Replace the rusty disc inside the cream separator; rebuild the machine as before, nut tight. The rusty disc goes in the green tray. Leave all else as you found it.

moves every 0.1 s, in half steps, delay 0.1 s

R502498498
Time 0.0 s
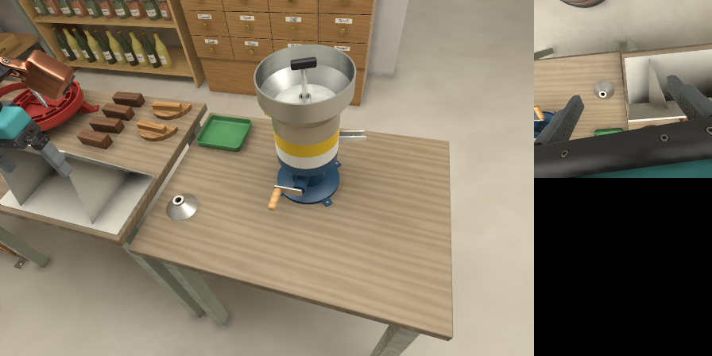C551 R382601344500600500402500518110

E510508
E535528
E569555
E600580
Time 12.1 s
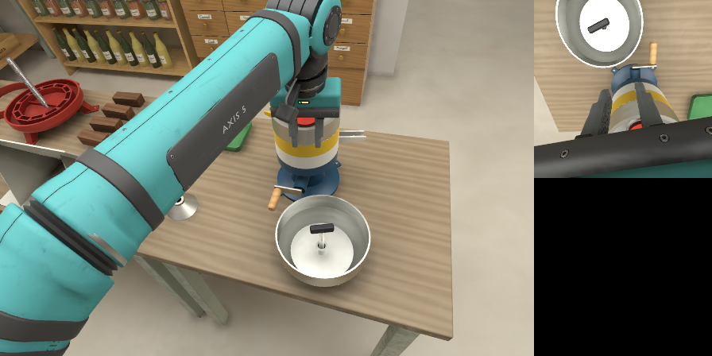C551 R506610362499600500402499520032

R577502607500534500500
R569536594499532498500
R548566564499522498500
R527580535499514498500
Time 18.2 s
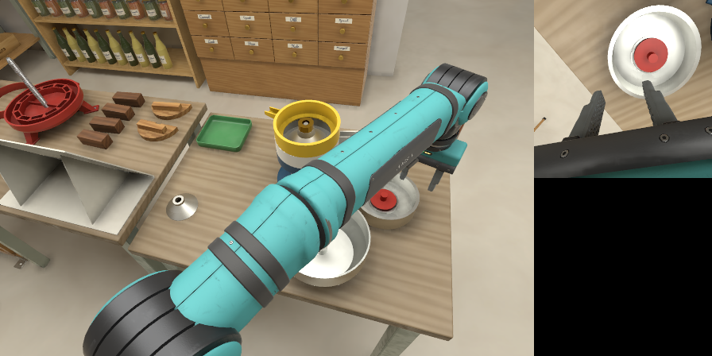C551 R561648360500600500424500565051

R448412526500548500500
R447418526500548500500
R445422526500546500500
R443428529500546500500
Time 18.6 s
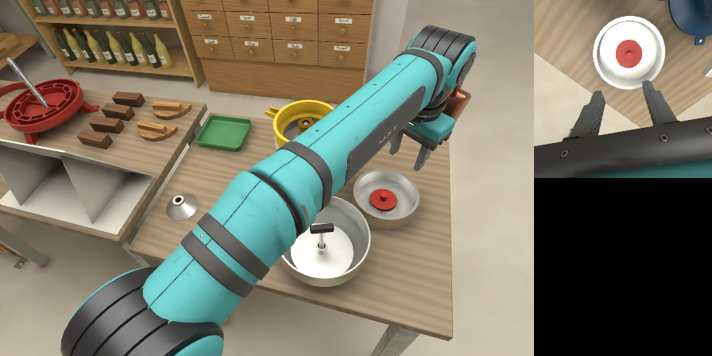C551 R553634365500600500445500584051

R440432530500546500500
R439436530500546500500
R436438532500546500500
R434442532500546500500
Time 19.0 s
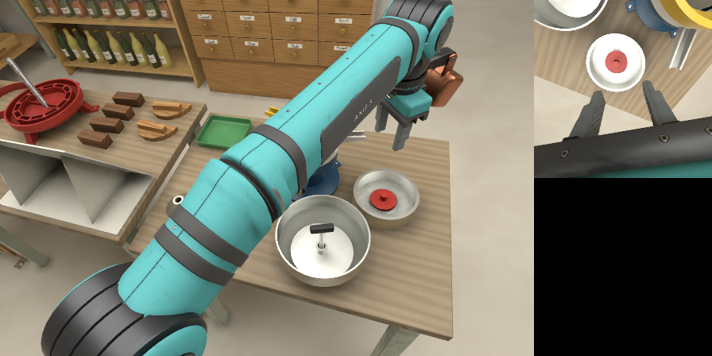C551 R543624370500600500470500595051

R430444534500548500500
R426450533500548500500
R423456535500548500500
R418466538500546500500
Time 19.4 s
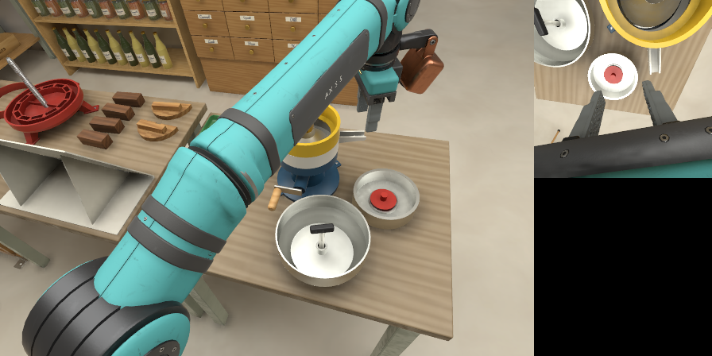C551 R531615376500600500497500600051

R415476542500546500500
R412492544500546500500
R408506544500546500500
R410532543500546500500
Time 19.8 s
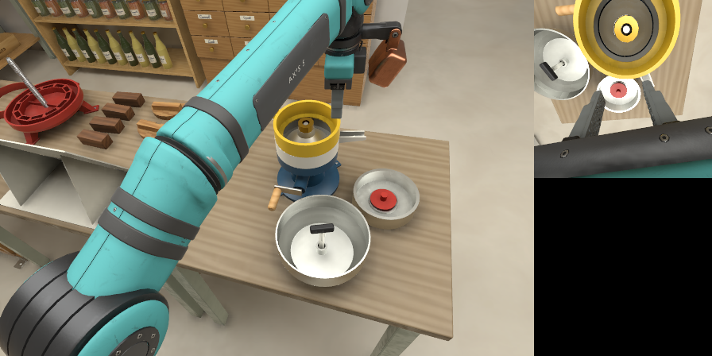C551 R517613384500600500524500597051

R417554539500546500500
R438574529500538500500
R462582518503530501500
R482570509
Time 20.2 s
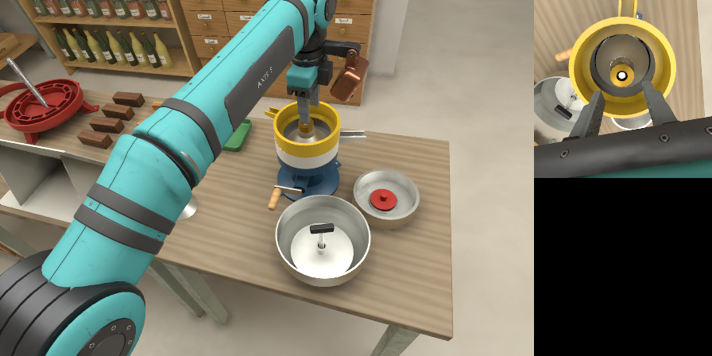C551 R506625389500600499546500589051

R492550502
R496526500500502500500
R496510497
hold
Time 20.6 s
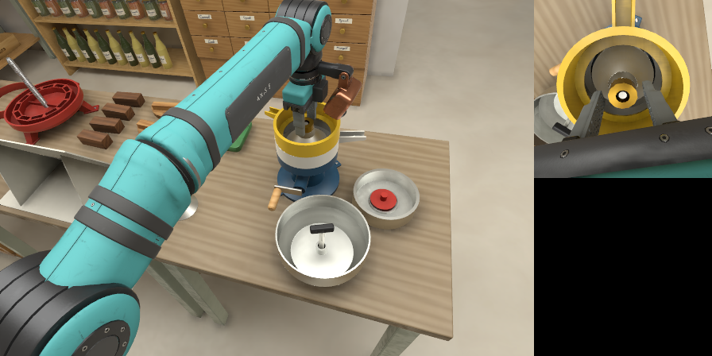C551 R505632390500600500549500587051

hold
hold
R499498498500500500460
R497498499500500500460
R497496499500500500460
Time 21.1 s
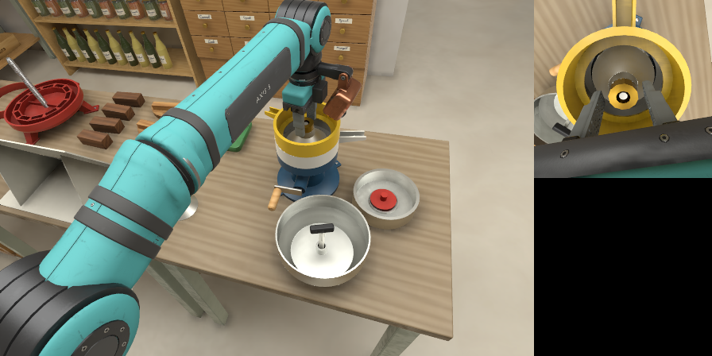C551 R505632390500600500549500587035

R497496499500500500490
R497496499500496500490
R497496499500474500490
R497496499500446500500
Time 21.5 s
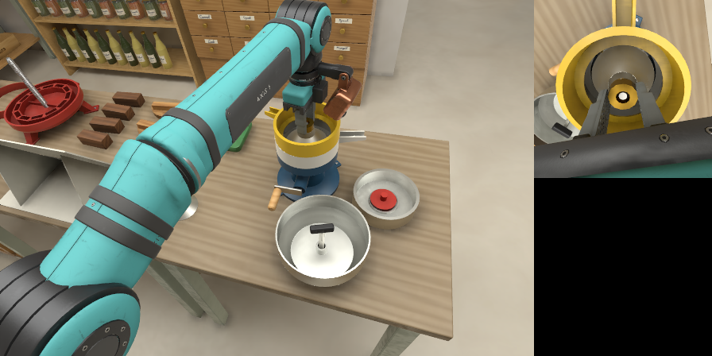C551 R505632390500600500546500589034

R497496499500412500500
R497496499500388500500
R498496499500372500500
R498496498500366500500
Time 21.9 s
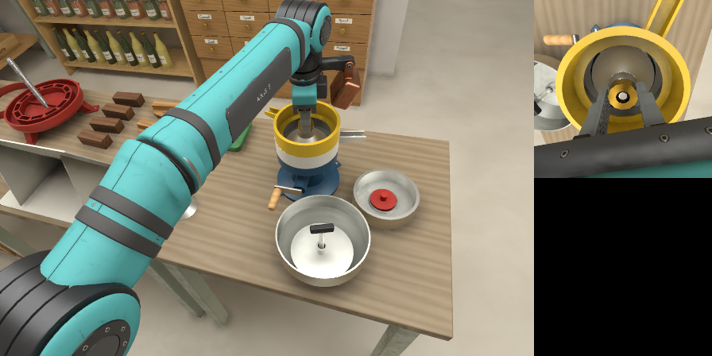C551 R505632390500600500490500599034

R498496498500364500500
R499496497500364500500
R496496498500364500500
R497496497500364500500
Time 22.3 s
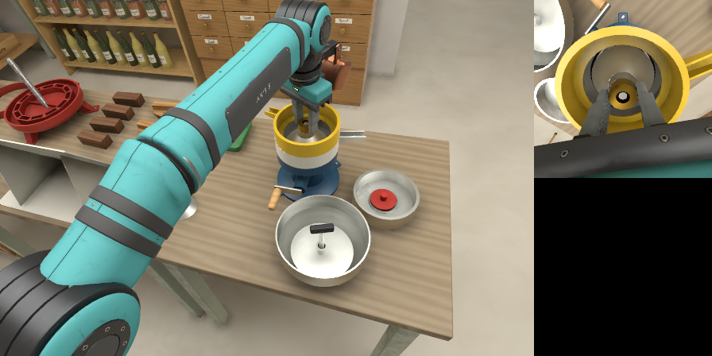C551 R505632390500600500422500562034

R498496497500364500500
R497496499500362500500
R498496499500362500500
R498496498500364500500
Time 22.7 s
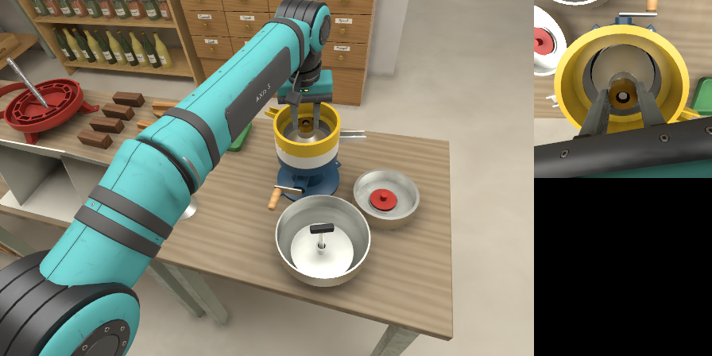C551 R505631390500600500401500487034

R498496498500364500500
R499496497500364500500
R498496499500364500500
R499496499500364500500
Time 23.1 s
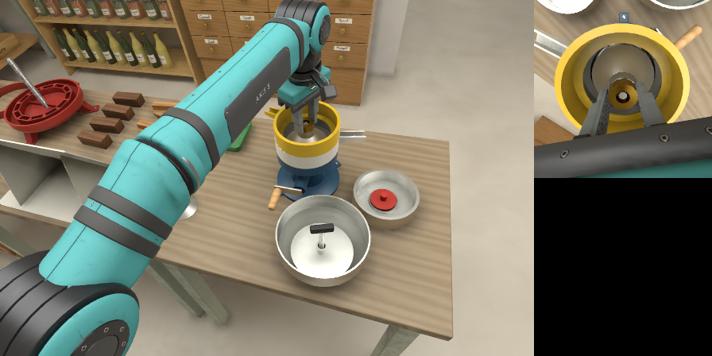C551 R505631390500600500448500415034

R499496498500364500500
R499496498500362500500
R498496499500362500500
R498496498500366500500
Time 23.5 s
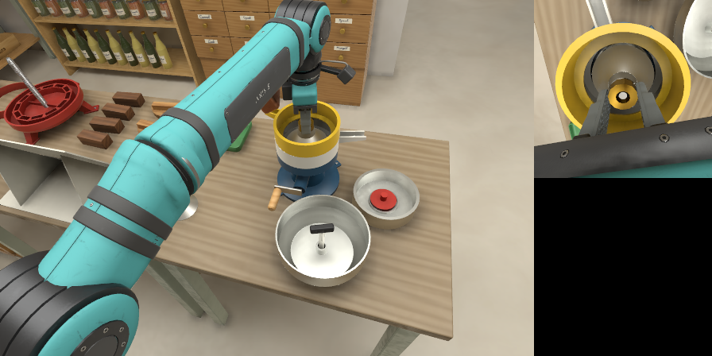C551 R505631390500600500515500401034

R498496498500382500500
R498496499500404500500
R498496499500440500500
R498496499500470500500
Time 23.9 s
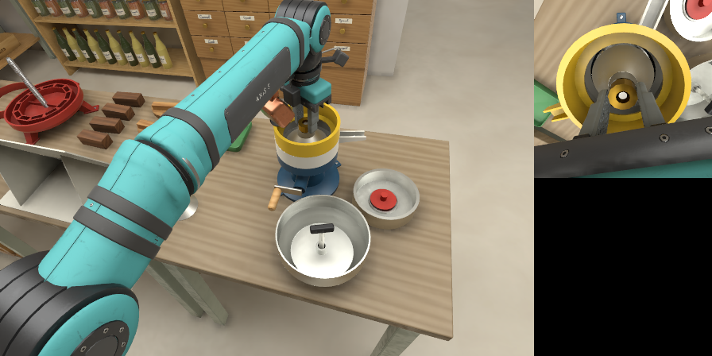C551 R505631390500600500568500427034

hold
hold
hold
R499496499500500500511
hold
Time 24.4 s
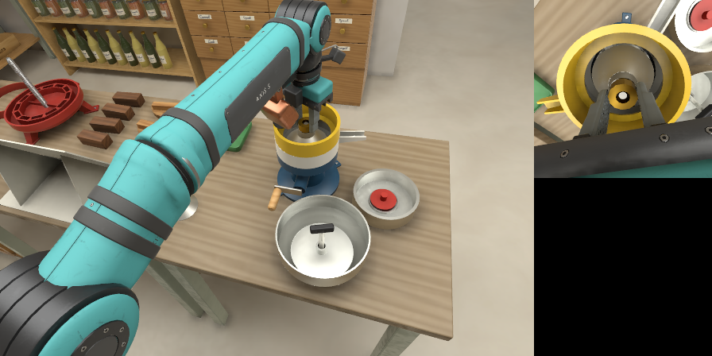C551 R505631390500600500571500430034

hold
hold
R497498497500504500500
R497498497500526500500
R497498497500552500500
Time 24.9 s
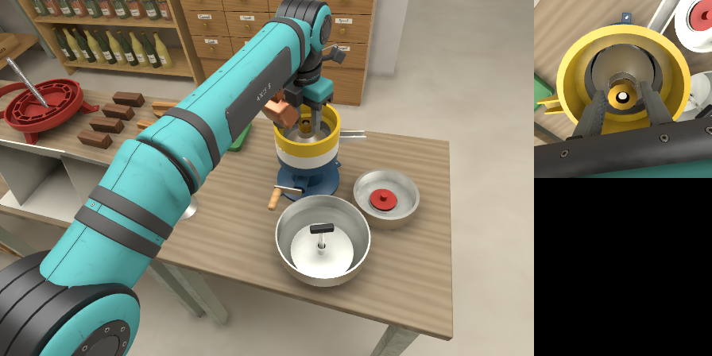C551 R505631390500600500570500429045

R497496500500586500500
R497496500500610500500
R498496499500626500500
R499498497500630500500
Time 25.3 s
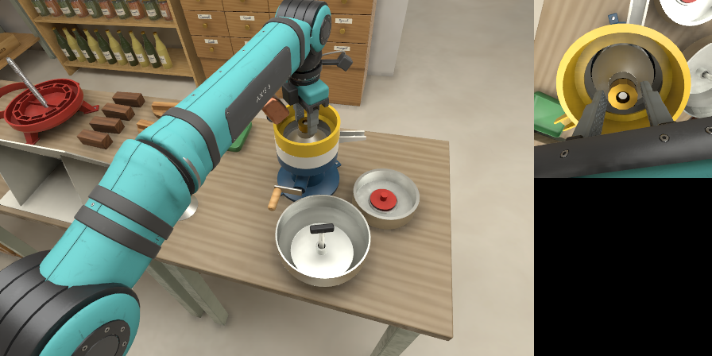C551 R505631390500600500528500404045

R498498498500632500500
R498498498500632500500
R498496498500634500500
R497496499500634500500
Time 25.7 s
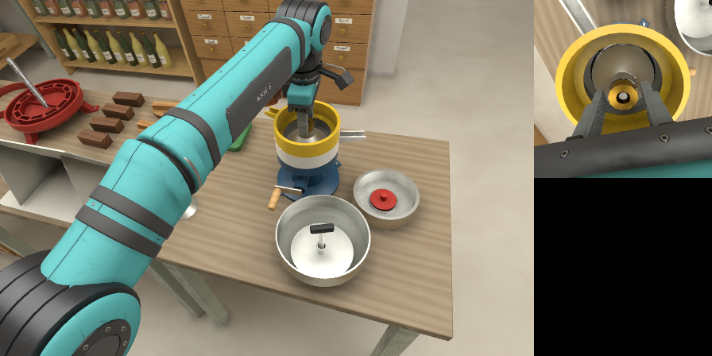C551 R505631390500600500453500412045

R496496498502634499500
R497498497501632499500
R497496498501632498500
R498496499500632500500
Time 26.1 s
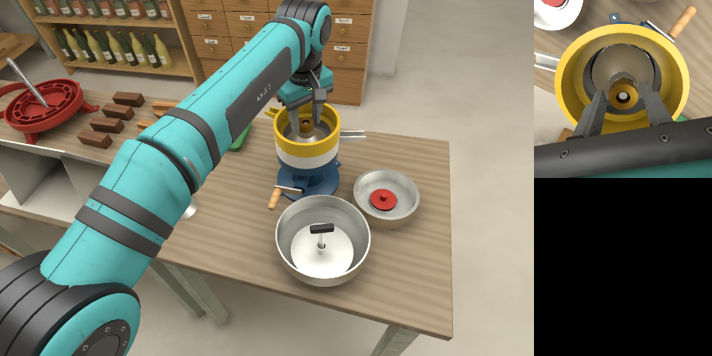C551 R505631390500600500402500480045

R498496500500632500500
R498498498500632500500
R498498498500632500500
R497496499500634500500
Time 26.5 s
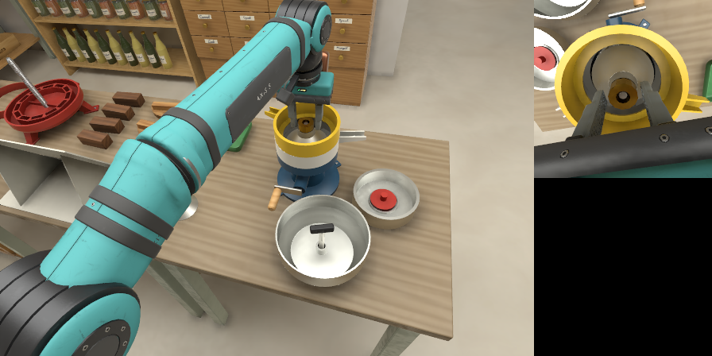C551 R505631390500600500411500545045

R497496499500634500500
R499496499499634499500
R497498498498632499500
R496498498500632500500
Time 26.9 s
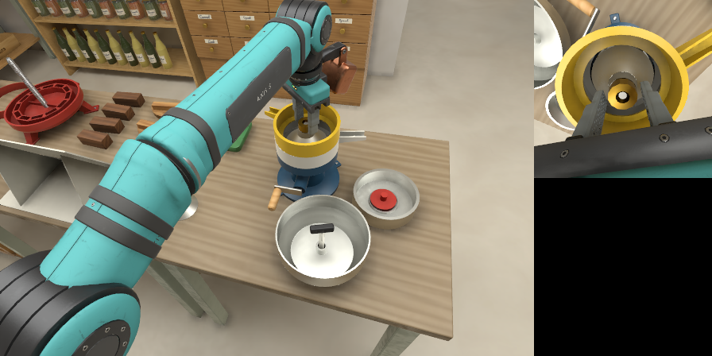C551 R505631390500600500469500595045

R498498498500632500500
R498496498500632500500
R498496498500632500500
R497496499500634500500
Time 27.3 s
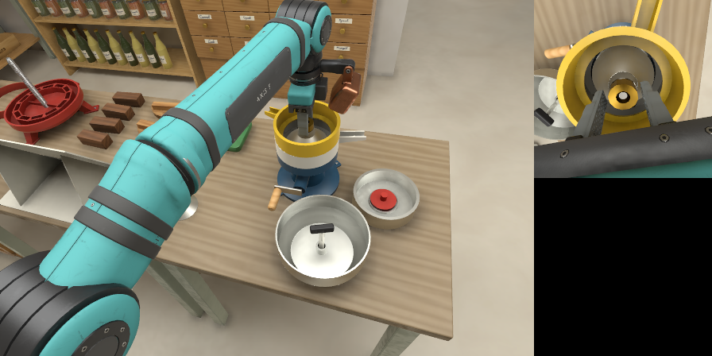C551 R505631390500600500544500590045

R497496499500634500500
R499496499500630500500
R498498499498614499500
R499498497498592499500
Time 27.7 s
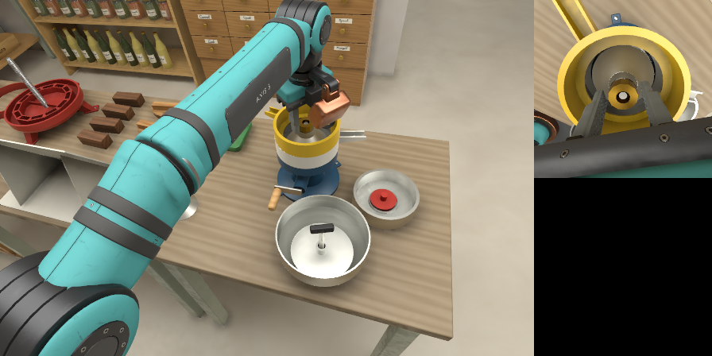C551 R505631390500600500594500534045

R499498498500560500500
hold
hold
hold
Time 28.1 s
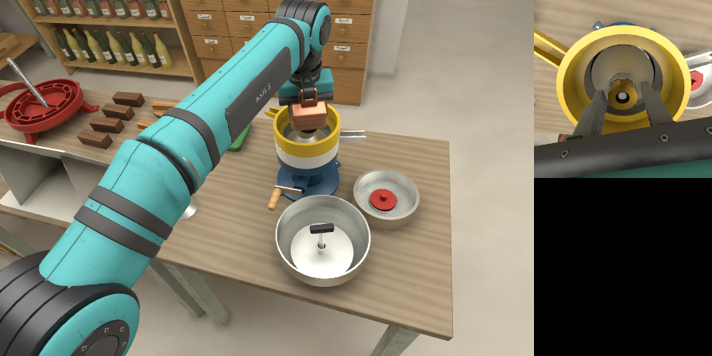C551 R505631390500600500600500500045

hold
R496496500500500500460
R496496500500500500460
R498496498500500500465
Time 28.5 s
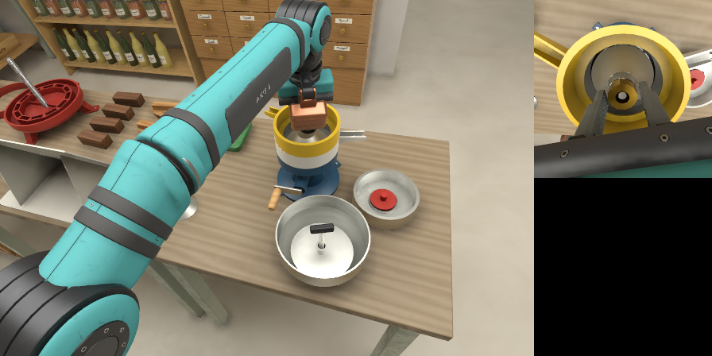C551 R505631390500600500600500500035

hold
R498496498500496500500
R498496498500474500500
R498496498500448500500
R498496500500414500500
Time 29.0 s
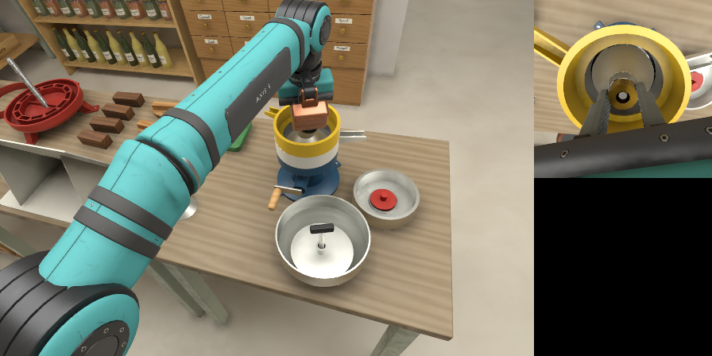C551 R505631390500600500598500518034

R498496500500390500500
R498496500500374500500
R498496499500370500500
R498496499500368500500
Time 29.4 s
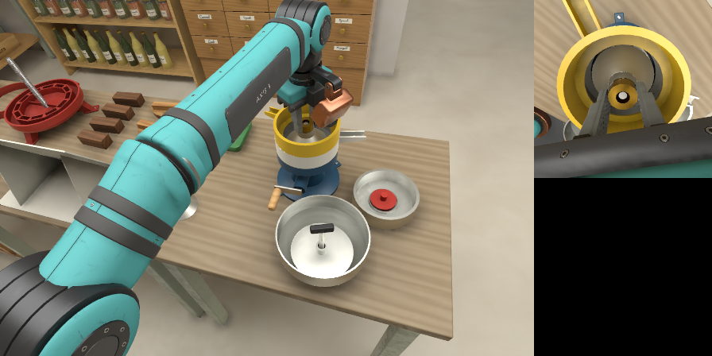C551 R505631390500600500569500572034

R499496499500368500500
R497496499500366500500
R497496499500366500500
R498496498500366500500
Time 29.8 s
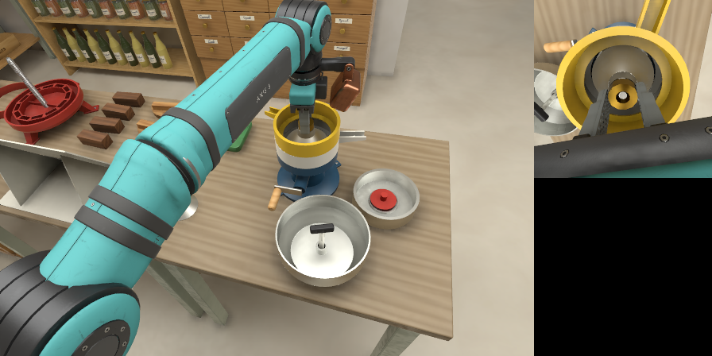C551 R505631390500600500499500600034

R498496498500368500500
R498496498500368500500
R496496498500368500500
R497496498500366500500
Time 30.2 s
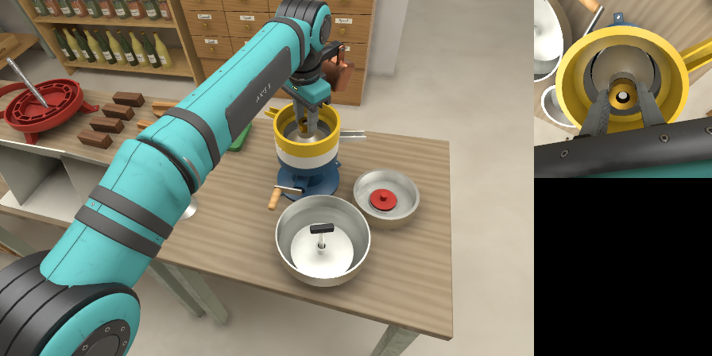C551 R505631390500600500430500571034

R497496497500366500500
R498496497500366500500
R497496499500368500500
R498496498500368500500
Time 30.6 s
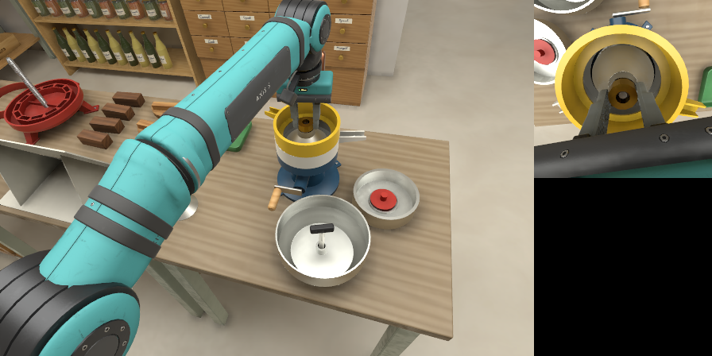C551 R505631390500600500400500501034

R498496498500368500500
R498496498500366500500
R499496497500366500500
R498496499500366500500
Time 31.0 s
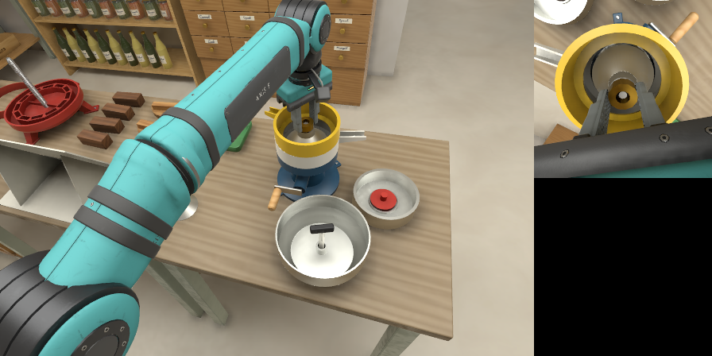C551 R505631390500600500428500430034

R499496499500368500500
R499496498500368500500
R499496498500368500500
R498496498500366500500
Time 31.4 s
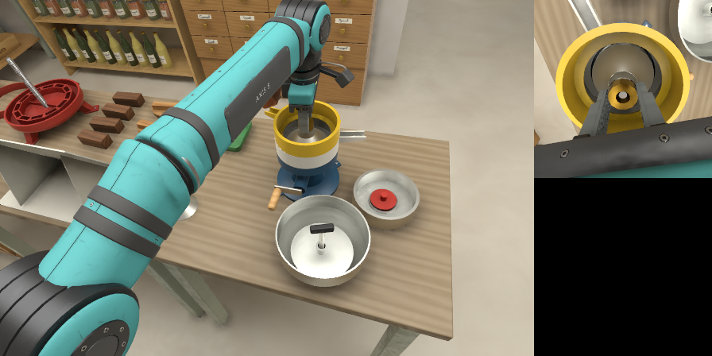C551 R505631390500600500507500400034

R498496498500370500500
R498496498500386500500
R498496499500408500500
R498496499500440500500
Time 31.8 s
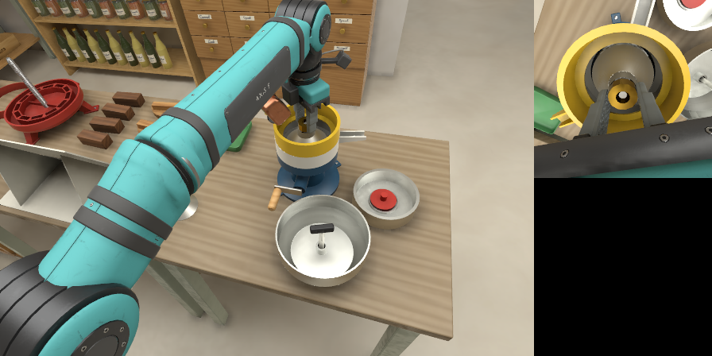C551 R505631390500600500561500421034

hold
hold
hold
hold
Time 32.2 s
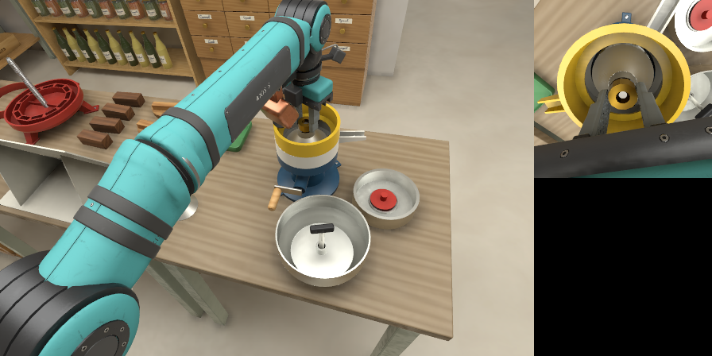C551 R505631390500600500571500430034

R499496499500500500511
hold
hold
hold
R497498497500506500500
